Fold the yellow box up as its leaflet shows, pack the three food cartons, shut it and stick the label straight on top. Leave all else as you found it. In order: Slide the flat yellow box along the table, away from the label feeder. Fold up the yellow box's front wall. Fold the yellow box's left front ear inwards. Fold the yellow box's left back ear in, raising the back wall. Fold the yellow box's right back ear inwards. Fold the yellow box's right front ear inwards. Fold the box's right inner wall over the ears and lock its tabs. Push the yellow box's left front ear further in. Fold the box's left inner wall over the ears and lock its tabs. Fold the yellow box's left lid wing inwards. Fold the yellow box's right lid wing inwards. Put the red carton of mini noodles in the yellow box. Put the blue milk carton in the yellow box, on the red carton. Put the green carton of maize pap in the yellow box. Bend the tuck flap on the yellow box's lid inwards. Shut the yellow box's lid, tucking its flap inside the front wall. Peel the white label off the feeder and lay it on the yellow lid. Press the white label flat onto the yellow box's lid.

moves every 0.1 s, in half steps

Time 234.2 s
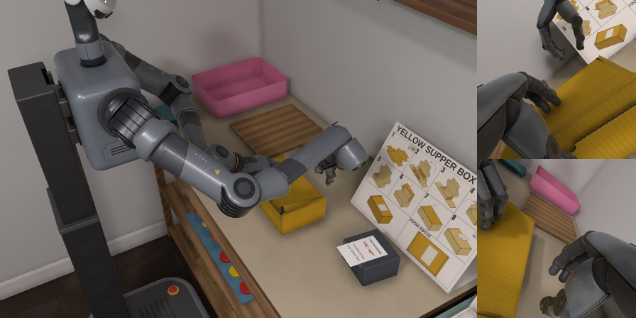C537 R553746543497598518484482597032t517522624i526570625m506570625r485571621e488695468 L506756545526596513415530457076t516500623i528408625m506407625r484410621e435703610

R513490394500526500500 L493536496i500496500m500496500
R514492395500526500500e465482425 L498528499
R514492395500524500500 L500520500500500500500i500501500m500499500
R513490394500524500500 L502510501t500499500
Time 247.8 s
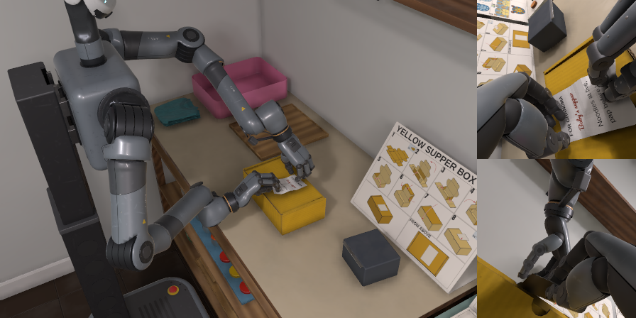C537 R512752544583542537539409517000t516538623i524549624m506553623r487547620e423718449 L530755557506597524431487571016t517470624i525437625m506437624r486436621e450666618

L500502500
L500504500
L495506497i500499500
L489504495
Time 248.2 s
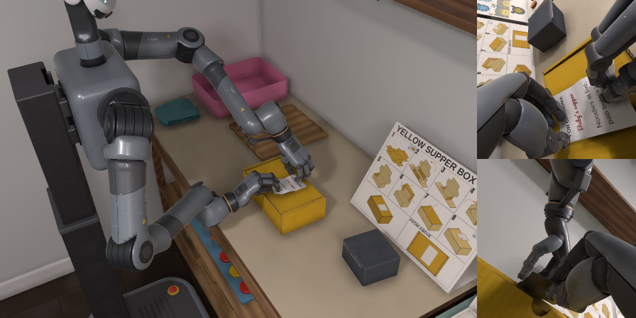C537 R512752544583542537539409517000t516538623i524550625m506553623r487547620e423718449 L529755556506597524431487571016t517470624i525438624m506437624r486436621e450667618

L484504495
L487504494i500497501
L490504496
R500500500 L495504497
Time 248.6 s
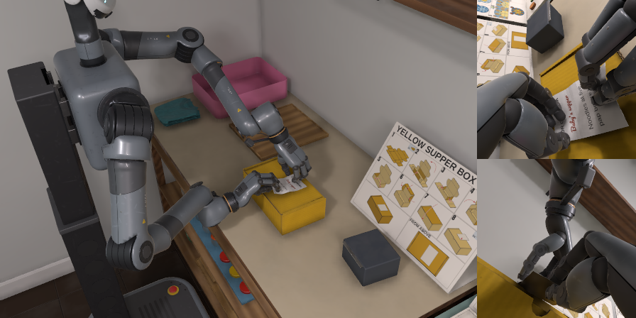C537 R512752544583542537539409517000t517538623i524550625m506553622r487547620e423718449 L527755555506597524430487571016t517470624i525438624m506437624r486436621e450667619

hold
Li500497501
hold
L498510499i500496501
